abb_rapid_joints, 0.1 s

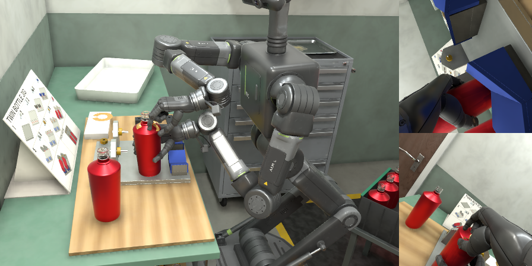R joints 102 -5 -97 113 30 -113 111, 428 112 203, 54 -2 -84, 84 -2 54, 11, tips 15 28 124, 15 65 125, 6 44 74, -10 40 66, -21 39 59. L joints 16 8 -46 129 -36 -77 -39, 454 79 99, 74 58 -34, -60 80 5, 71, tips 16 -3 125, 22 -92 128, 5 -86 126, -13 -89 121, -27 -102 104. Torso joints 248. Base. Camera 554 1194 762, -21 -86 -46, -98 21 5
T_ROB_R: MoveAbsJ [101.5,-5.5,-97.2,113.1,30.3,-113.2,110.6], vmax, fine, tool0;
T_ROB_R: g_MoveTo 11.1;
T_ROB_R: Set_thumb [15.4,28.2,124.1];
T_ROB_R: Set_index [15.2,65.1,125.5];
T_ROB_R: Set_middle [6.4,43.6,73.9];
T_ROB_R: Set_ring [-9.7,40.1,66.2];
T_ROB_R: Set_little [-21.0,39.1,59.4];
T_ROB_L: MoveAbsJ [15.8,8.0,-46.4,128.6,-36.5,-76.8,-39.0], vmax, fine, tool0;
T_ROB_L: g_MoveTo 70.8;
T_ROB_L: Set_thumb [15.9,-3.3,125.3];
T_ROB_L: Set_index [22.0,-92.2,127.9];
T_ROB_L: Set_middle [4.9,-86.0,126.3];
T_ROB_L: Set_ring [-12.6,-89.4,121.4];
T_ROB_L: Set_little [-27.1,-101.9,103.6];
Set_torso [248.0];
Set_base [0.0,0.0,0.0];

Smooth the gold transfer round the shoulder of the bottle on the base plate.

T_ROB_R: MoveAbsJ [99.9,-5.2,-95.6,113.1,28.7,-114.2,108.4], vmax, fine, tool0;
T_ROB_R: Set_thumb [15.3,28.5,124.5];
T_ROB_R: Set_index [15.6,65.1,125.8];
T_ROB_R: Set_middle [6.3,43.6,73.6];
T_ROB_R: Set_ring [-9.7,40.1,66.1];
T_ROB_R: Set_little [-21.2,39.5,59.0];
T_ROB_L: MoveAbsJ [15.7,8.0,-46.4,128.6,-36.4,-76.8,-39.0], vmax, fine, tool0;
T_ROB_L: g_MoveTo 55.3;
T_ROB_L: Set_thumb [12.1,-53.8,116.4];
T_ROB_L: Set_index [21.1,-67.1,128.8];
T_ROB_L: Set_middle [4.9,-65.1,122.1];
T_ROB_L: Set_ring [-12.6,-89.5,121.4];
T_ROB_L: Set_little [-27.4,-100.5,104.8];
Set_torso [249.1];
